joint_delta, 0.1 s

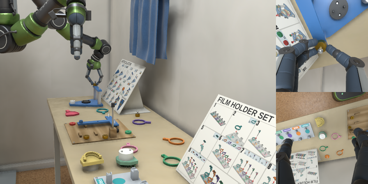R joints 38 -4 135 -35 -105 -138, 301 -470 392, 0 1 -100, 14 99 1, 126, tips 0 -75 146, 12 74 147, -12 74 147. L joints 17 32 38 -24 -98 -40, 548 399 121, 5 -4 -100, -90 44 -6, 16, tips 0 17 144, 12 -17 146, -12 -16 146. Torso joints 831. Base. Camera 149 -1443 481, 34 91 -22, 94 -35 3

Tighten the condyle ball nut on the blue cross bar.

R499500500500500500500t500500500i500500500m500500500 L479432611383610226485t500486494i500512495m500512496 B500500500
